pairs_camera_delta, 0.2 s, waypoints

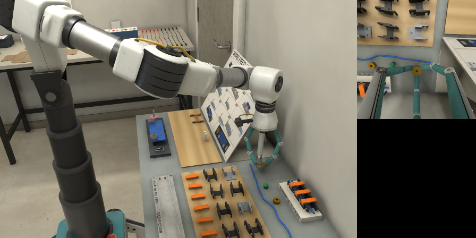R 268 147 1109, 5 87 49, 34 -48 81, 23, tips 0 -17 198, 17 9 199, -15 10 199. Camera 715, -5 -87 -49

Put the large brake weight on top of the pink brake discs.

position x=-46 y=-22 z=-20 rotation rx=-0.2 ry=+1.1 rz=+0.8 grip=-15 thumb thumb_x=+0 thumb_y=+11 thumb_z=-4 index index_x=-16 index_y=-9 index_z=-6 middle middle_x=+17 middle_y=-10 middle_z=-6
